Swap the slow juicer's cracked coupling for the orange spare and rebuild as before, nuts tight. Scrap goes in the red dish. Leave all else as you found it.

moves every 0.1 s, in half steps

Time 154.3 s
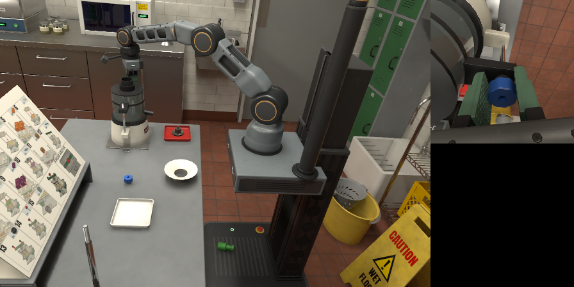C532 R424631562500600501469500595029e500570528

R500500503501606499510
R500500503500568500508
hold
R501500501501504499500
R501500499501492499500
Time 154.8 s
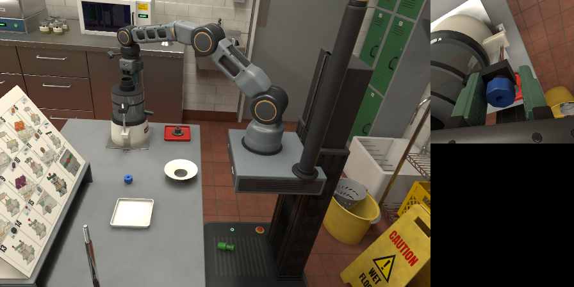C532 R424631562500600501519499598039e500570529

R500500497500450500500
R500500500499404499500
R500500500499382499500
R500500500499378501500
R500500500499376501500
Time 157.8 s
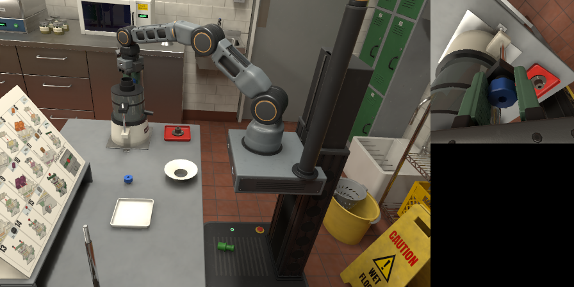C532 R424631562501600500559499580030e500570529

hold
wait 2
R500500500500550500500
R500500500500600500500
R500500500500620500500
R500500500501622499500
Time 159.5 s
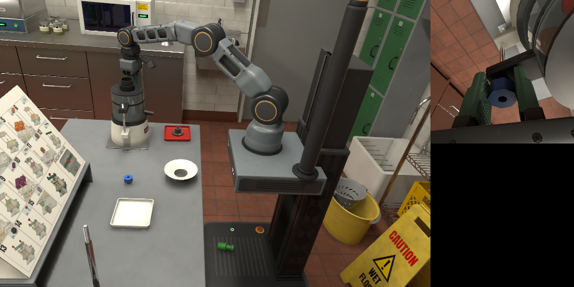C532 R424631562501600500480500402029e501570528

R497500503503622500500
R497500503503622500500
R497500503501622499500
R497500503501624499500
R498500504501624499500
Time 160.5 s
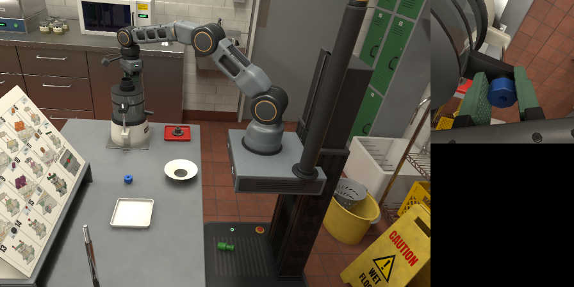C532 R424631562500600501445499583029e501569528

R500500503500624497500
R500500503500614497510
R501500501500574497508
R501500501500528500500
R501500501500506500500
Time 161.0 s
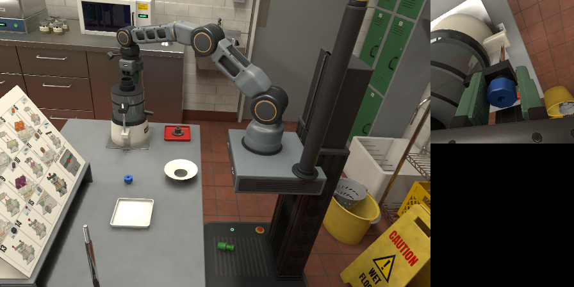C532 R424631562501600500519500598037e500570529

R500500500500492500500
R500500500500454500500
R500500500500412500500
R500498500500392500500
R500500500500388500500
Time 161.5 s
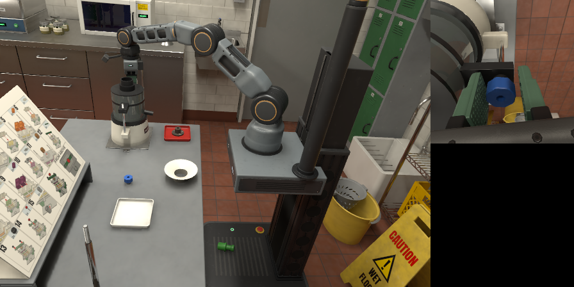C532 R424631562501600501468500595037e500570529

R500500500500386500500
R500500500499388499500
R500500500499388499500
R500500500499388501500
R500500500499388501500
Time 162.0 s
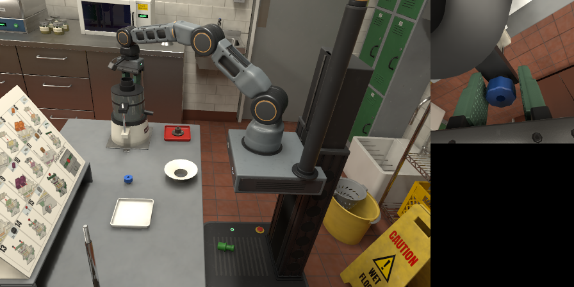C532 R424631562501600501402501520037e500570528

R500500500499388501500
R500500500500388500500
R500498500500394500463
R500500500500434500500
R500502500500474500500
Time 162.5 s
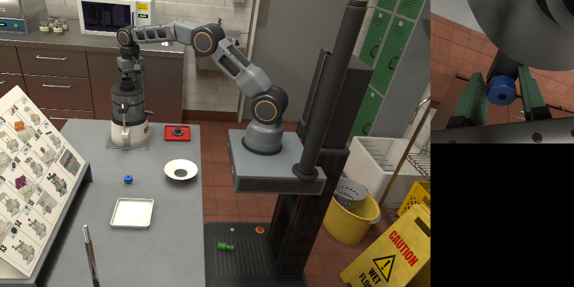C532 R424631562500600501423501436036e500570528

hold
hold
hold
R500500500500508500500
R500500500500544500500
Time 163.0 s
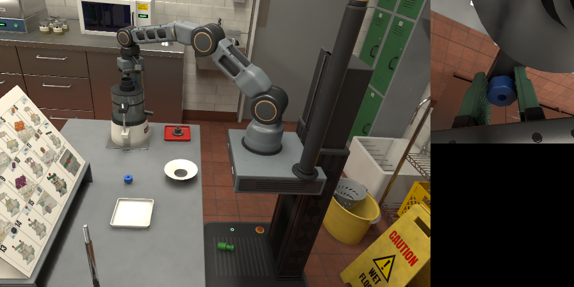C532 R424631562500600501421501439029e500570528

R500500500500584500500
R500500500500602500500
R500500500500608500500
R500500500500608500500
R499500499501608499500
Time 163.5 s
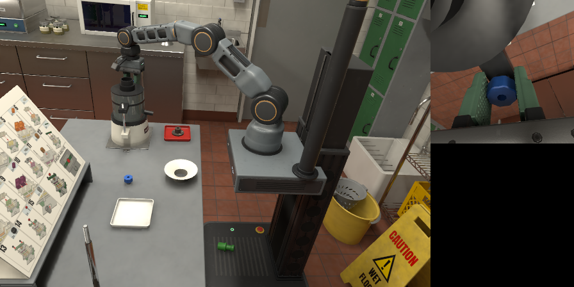C532 R424632562500600501402500518029e501570529

R499500499501606499500
R497500500501604499500
R497500500500588500500
R497500500500572500500
R497500500500564500500
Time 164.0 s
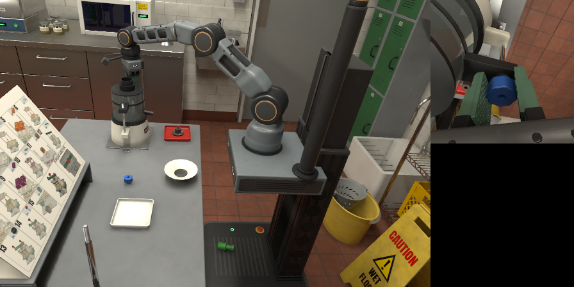C532 R424632562500600501454500589029e501570528

R496500501500562500500
R496500501500562500500
R496500501500562500500
R496500501500562500500
R496498501500558500500
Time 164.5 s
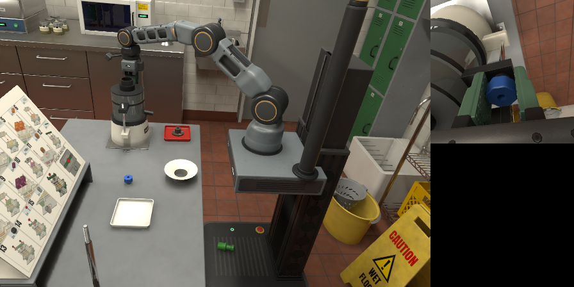C532 R424632562500600500508500600029e501569528

R496498501500536500500
hold
R496498501499502499500
hold
R496498501500500500500
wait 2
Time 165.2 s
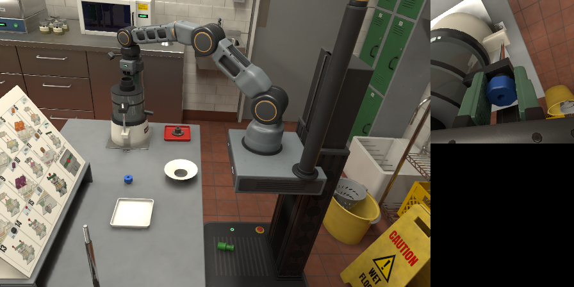C532 R424632562501600500520500598029e500570528

R494498503500498500510
hold
hold
hold
R497500503
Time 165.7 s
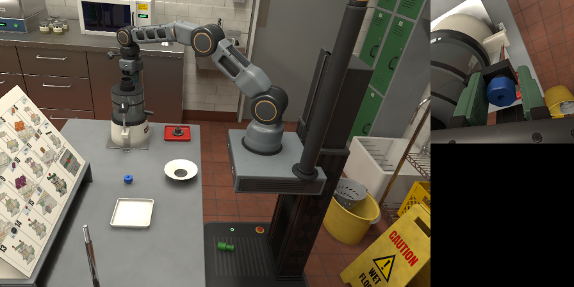C532 R424631562501600500519500598039e500570529

hold
R501498499
R500484500
R500466500
R501448499
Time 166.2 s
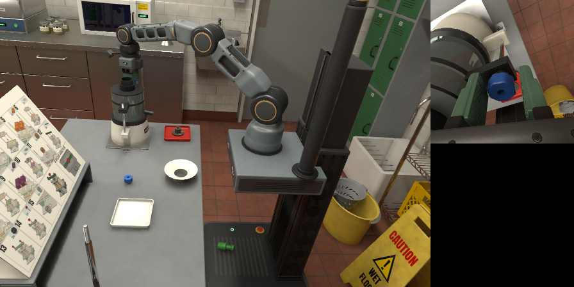C532 R424628562501600500519500598039e500570529

R507436493
R518426478
R533426462
R548448437
R557476420500498500500
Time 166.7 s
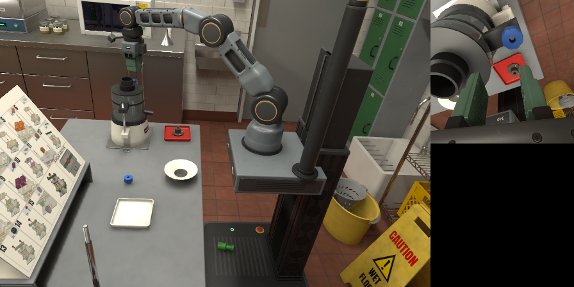C532 R429612556501600500519499598039e509559523

R556502410500488500500
R547518413500474500500
R537524428499450499500
R525522444499424499500
R520524451497404500500
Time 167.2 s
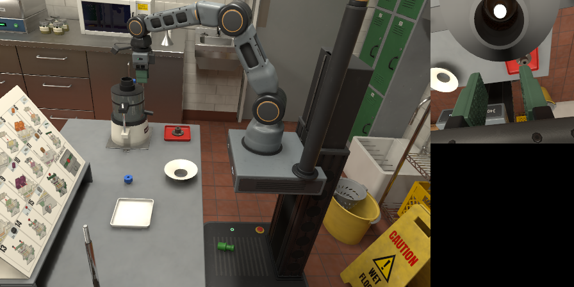C532 R442615534501600501483499599039e521547513

R518526451499396501500
R518528448499390501500
R515530448500388500500
R512530448499388499500
R511532449499390499500
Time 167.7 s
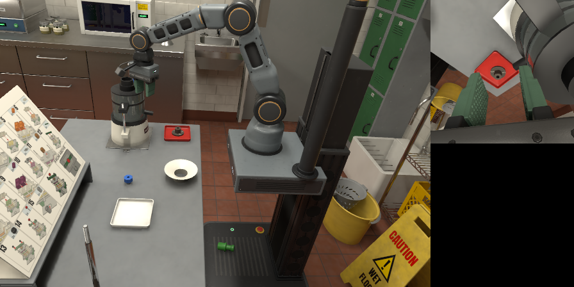C532 R445622521500600501412500548039e524545508

R511532449499390501500
R511534449499390501500
R508534449499390501500
R506536451499388499500
R503534451499388499500
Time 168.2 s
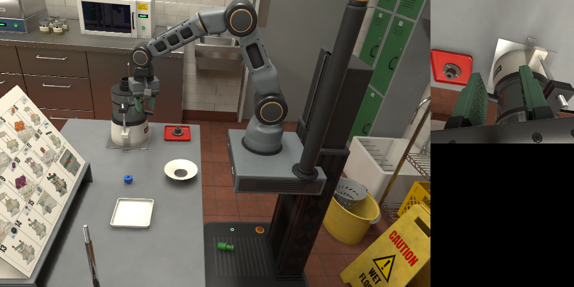C532 R448632507500600501418501443039e524545504

R502536452499390501500
R502536452499390501500
R501536450499392501500
R499536452499398501500
R498540450500410500500
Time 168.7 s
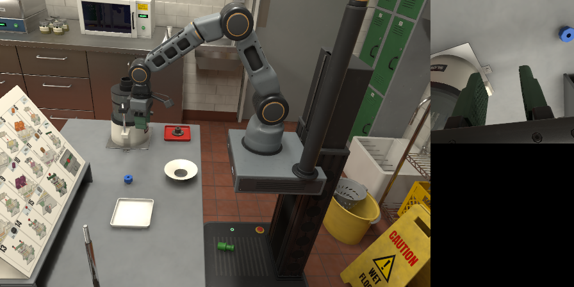C532 R448641493500600500503500400039e520547500

R495548439500438500500
R492560426500468500500
R486568417500488500500
R482568419
R478568423
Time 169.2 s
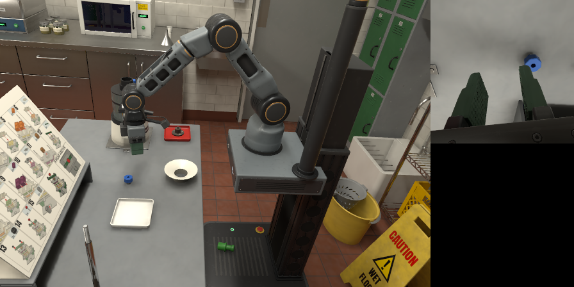C532 R445657474500600501534501406039e510556490

R476564427
R478548444
R486530464
R494514484
hold
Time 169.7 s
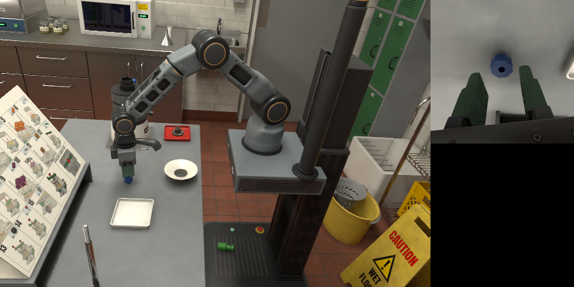C532 R440668461500600501533501406039e502565483

hold
hold
hold
R500512503
R500528503
R500542503
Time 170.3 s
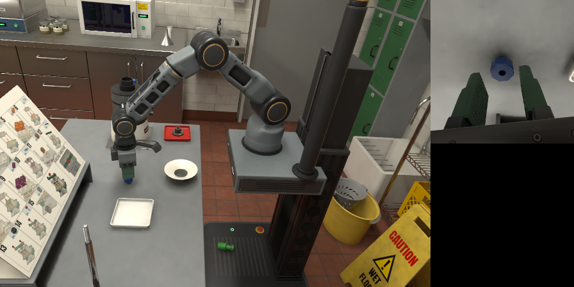C532 R440671462500600500533500406039e501566483

R499548501
R499540501
R500526500
R500512500
hold
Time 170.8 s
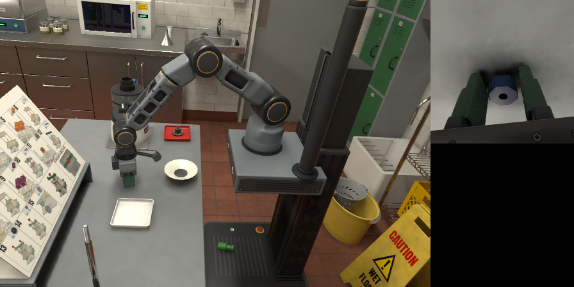C532 R440679462500600500533500406039e498571482

hold
R500500500500500500461
hold
hold
hold
hold
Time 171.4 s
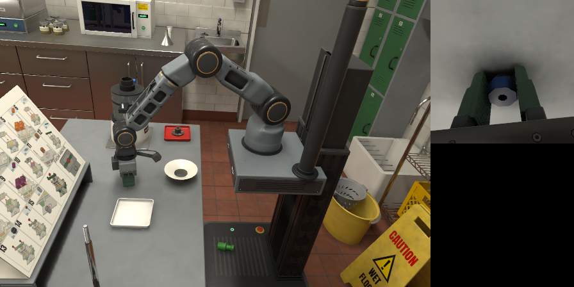C532 R440680462500600500533500406031e498571482

hold
hold
hold
R501486501
R498470504500496500500
R495452513500480500500
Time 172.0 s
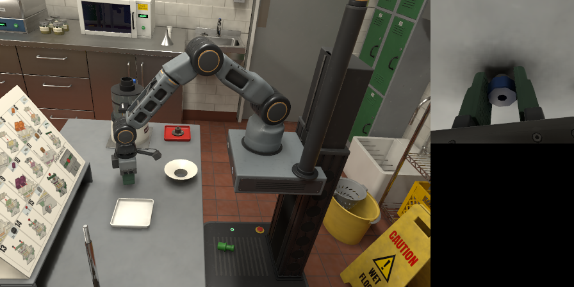C532 R440677462500600500534500406029e499570482

R493436522499460499500
R492424532499434499500
R488418541500410500500
R485414546499396501500
R485410552499388501500
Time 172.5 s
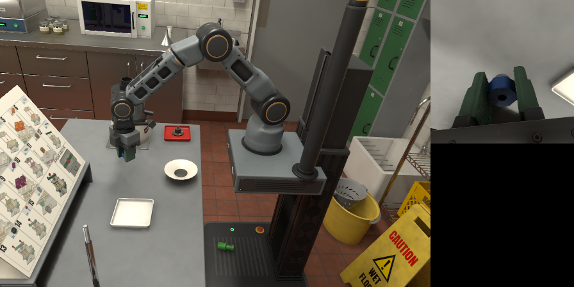C532 R438657471500600499584500446029e506560489

R484410556500384500500
R482412560500382500500
R480416564500382500500
R479420569499384501500
R480428573499386501500
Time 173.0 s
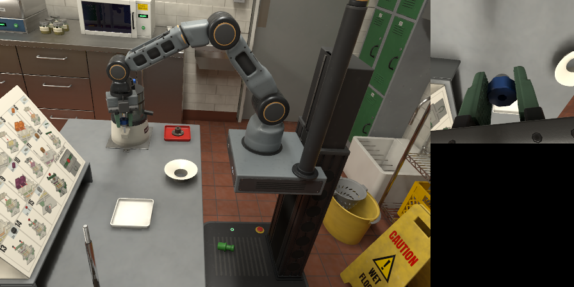C532 R434636486501600500593500537029e511554497

R477436576500390503500
R477450576501404501500
R479464571500422500500
R483482559500450500500
R488494543500478500500
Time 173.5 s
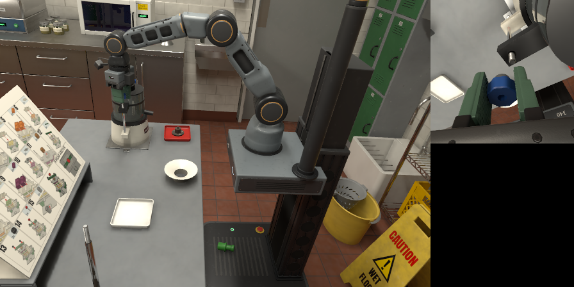C532 R428622505501600499533500594029e510554504

R495498524500492500500
hold
R500500500
hold
hold
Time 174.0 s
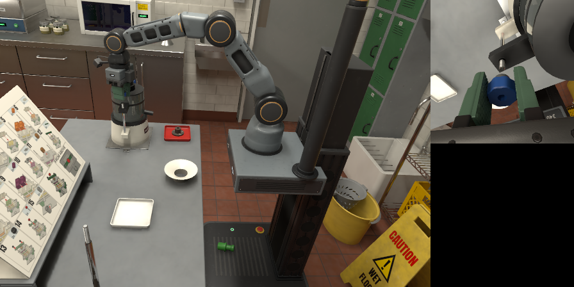C532 R427622510501600500527500596029e510554506

R500508500
R500516500
R499522501
R500524500
R500524500
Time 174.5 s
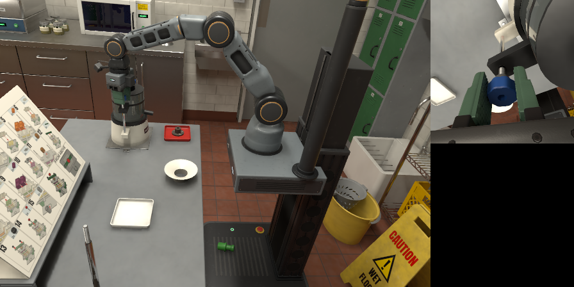C532 R427627510501600499527500596029e509555506

R500522500
R500520500
R500516500
R500510500
hold
